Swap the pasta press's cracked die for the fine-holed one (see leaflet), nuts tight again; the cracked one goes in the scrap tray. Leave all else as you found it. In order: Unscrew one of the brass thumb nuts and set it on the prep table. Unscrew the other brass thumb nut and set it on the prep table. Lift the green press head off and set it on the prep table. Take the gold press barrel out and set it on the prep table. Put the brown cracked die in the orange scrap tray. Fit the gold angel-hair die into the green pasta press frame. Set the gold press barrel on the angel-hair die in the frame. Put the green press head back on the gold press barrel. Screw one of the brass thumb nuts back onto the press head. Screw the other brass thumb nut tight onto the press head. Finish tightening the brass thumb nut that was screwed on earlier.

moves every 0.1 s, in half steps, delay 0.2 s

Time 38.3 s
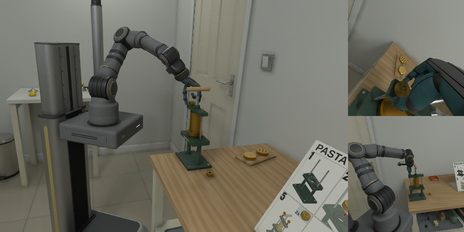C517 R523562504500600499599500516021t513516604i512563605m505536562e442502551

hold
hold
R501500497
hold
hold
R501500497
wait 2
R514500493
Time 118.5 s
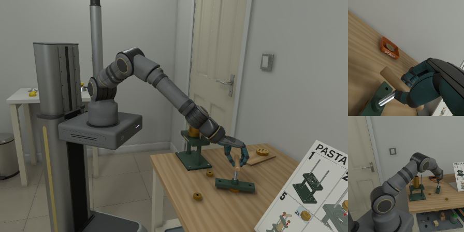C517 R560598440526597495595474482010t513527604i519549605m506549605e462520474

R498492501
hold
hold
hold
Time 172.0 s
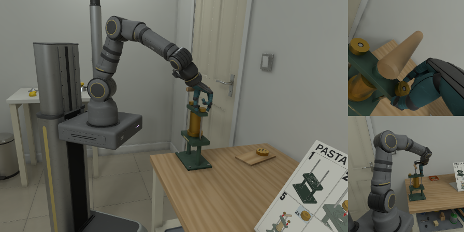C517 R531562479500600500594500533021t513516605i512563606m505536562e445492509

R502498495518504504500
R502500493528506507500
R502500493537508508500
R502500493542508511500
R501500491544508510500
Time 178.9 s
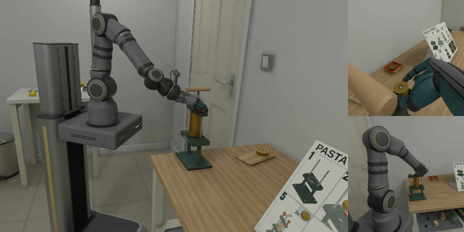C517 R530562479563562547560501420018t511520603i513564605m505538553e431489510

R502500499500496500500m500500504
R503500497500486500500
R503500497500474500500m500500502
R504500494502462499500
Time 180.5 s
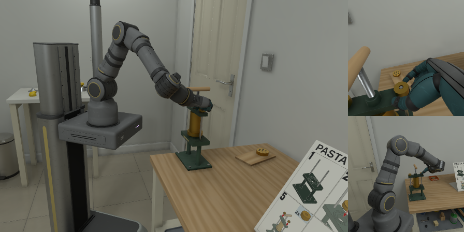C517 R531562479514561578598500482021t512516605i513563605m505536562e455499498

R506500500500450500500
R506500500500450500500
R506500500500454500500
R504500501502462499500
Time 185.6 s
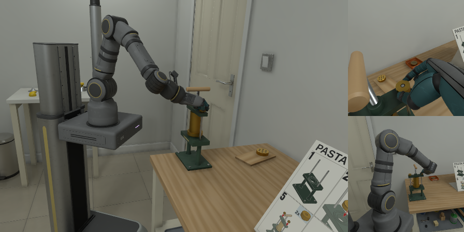C517 R530562480540561568586502448008t509528602i513560605m505537553e442492505

R502500495499506498500t509524489i504468487
R506500492499510496500t501502500i500497500
Rt500499500i500501500
R504500494499508496500i499502500
Rt501501499i500503500
Rt501500499i500503500
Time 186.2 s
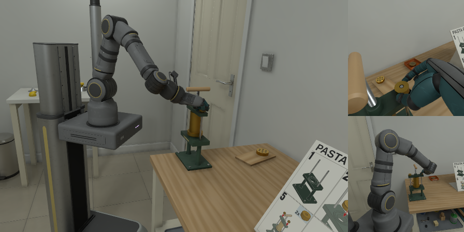C517 R530562479542561567584501446012t509524603i514560606m505537553e441492505

Rt501499499i500503500
Ri500501500
Ri500498500
hold
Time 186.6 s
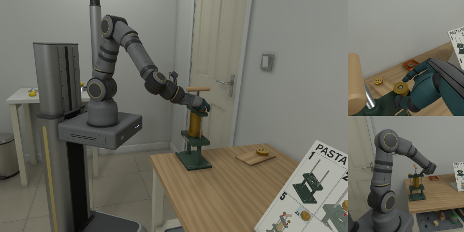C517 R530562478544561566583500444017t509521602i514564606m505537553e441492506

hold
Rt501502500e505500509
Rt501502499
Rt501503499e515502518
R502500499t501504499e517502519
R501496497t502499500i500502500m500500502e516502522
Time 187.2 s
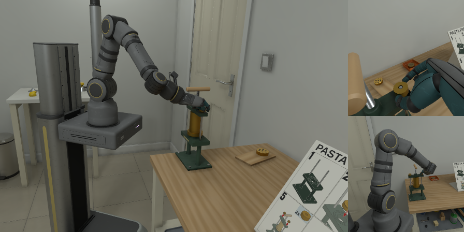C517 R530562479544561566583500444016t509522602i514562606m505537553e442492506

R494478489t503494501i499504500m500500505e498498513
R488456479496500501500t504492502m500500505
R483436476486496503500t503493502m500500505
R483428481472490504500t501496502m500499504
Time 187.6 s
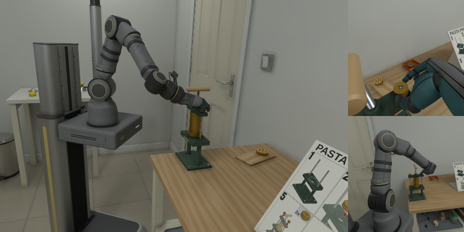C517 R530561478544561566583500444020t511519602i513564606m505537557e443492509

R483428489461486505500t500498501m500499503
R487432498455484505500m500500502
R489438504453484506500
R491444510451482506500
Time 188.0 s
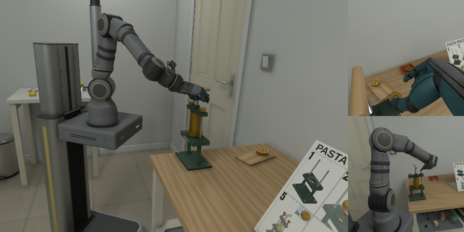C517 R528551475541569560585495448025t513513604i513566606m505536561e435490509

R492448513451482506500
R491452518451482506500
R491458522451484505500
R492462526451484505500
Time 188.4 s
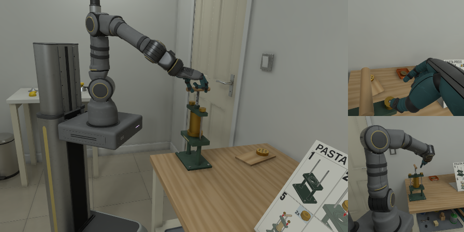C517 R525542476533584543590485459026t513513604i513566606m505537562e424489509

R492466530451482506500
R491470535451482506500
R492476539451482506500
R491480541451484506500
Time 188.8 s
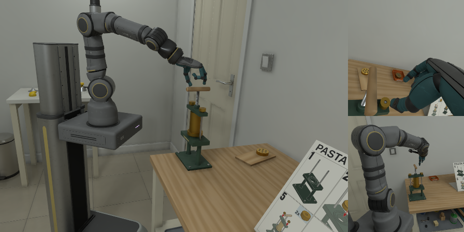C517 R524536479528594521594478473026t513513604i513566606m505537562e416489509

R491486546451484506500
R491492548451482506500
R492500549451482506500
R494506551451482506500
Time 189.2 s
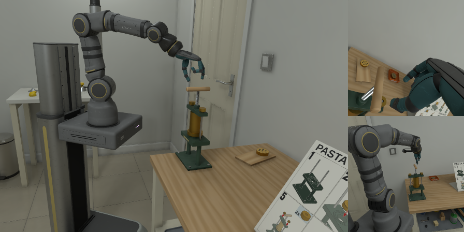C517 R522533485524597497596476488026t513513604i513566606m505537562e411490512

R494514551451482506500
R493524553451482506500
R495532553451482506500
R496540554451484506500
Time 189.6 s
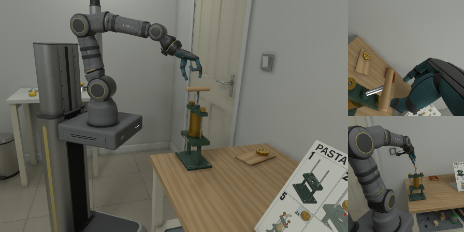C517 R520534493522594473598479504026t513513604i513566606m505537562e408491515

R498550554451484506500
R498558556451482506500
R498566556451482506500
R500574553453482506500
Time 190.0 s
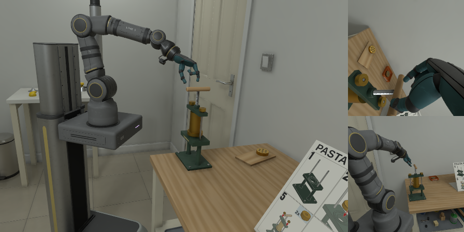C517 R519539501522584450597485519026t513513604i513566606m505537562e406491521

R506586536458484506500
R513594512463486504500e546510571
R518584485476490504500e553508560
R517566471e549510549
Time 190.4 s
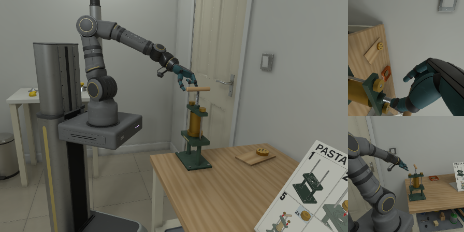C517 R519550509526569432595494531026t513513604i513566606m505537562e409492531

R512540473e534506530
Re519504517
hold
R501502496
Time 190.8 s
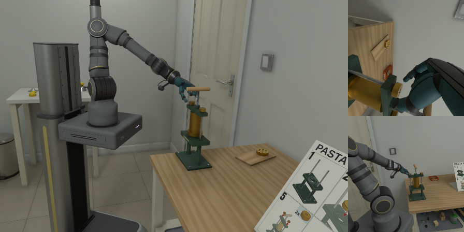C517 R522561506528561426594499535026t513513604i513566606m505537562e416494539

hold
hold
hold
R501500497t500505500i500494500
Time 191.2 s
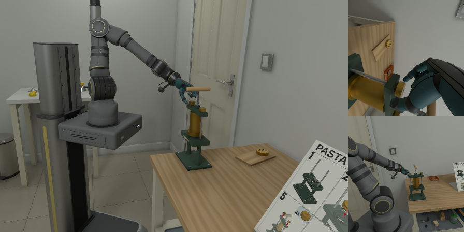C517 R522562505528562426594500535026t513513604i513566606m505537562e417494540

R501502497500502500500
R503502497500504500500t500505500i500494500
Rt500504500i500494500
Rt500504500i500494500
Rt500504500i500494500
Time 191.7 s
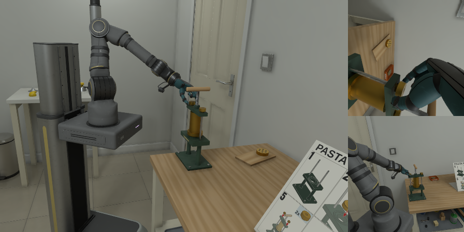C517 R522562505527562426594500534019t513517605i513560606m505537562e418494540

Rt500504500i500499500
Rt500509498i501488497
Rt502529489i505470486m500500498
Rt506543475i510457471m500500497
R501500497500506500500t507546471i511455466
R502500499500516500500t507546470i511454465m500500497
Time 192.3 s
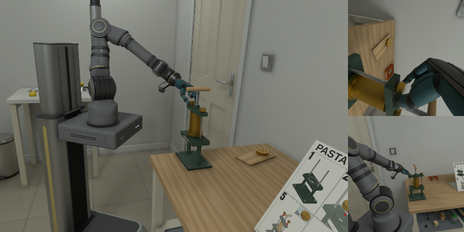C517 R522562505527562426594500533012t513522604i513556606m505537562e418494540

R504500501500528500500
R506500500500536500500t506544471m500500497
R508500499501542502500
R508500499500544500500e556492467
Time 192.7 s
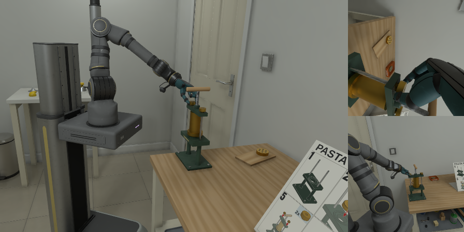C517 R522562504521561424596499527010t513524604i513556605m505537558e420493538

R508498497500544500500i511454466m500500498
R506496498500544500500
R506498498500544500500
R506498498501544502500t509545470i511454467m500501498
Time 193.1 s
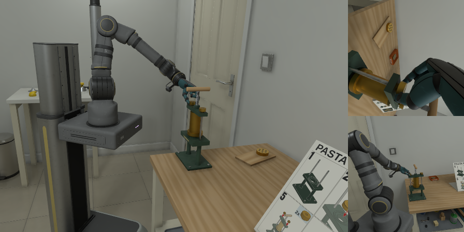C517 R523562505504561421600499504010t511523604i513555605m505537556e428491533

R506500498501544502500
R508500497501544502500
R506500498501540502500
R506500498500532500500
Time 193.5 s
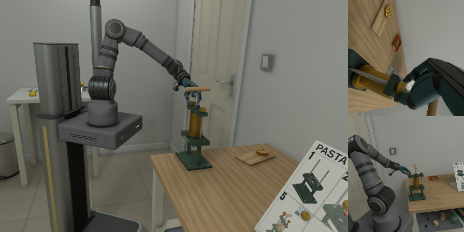C517 R523562504485561422598499481011t512523604i513556605m505538553e434495541

R503498497500524500500
R503498497500518500500
R503498497500516500500
R503498497501516502500
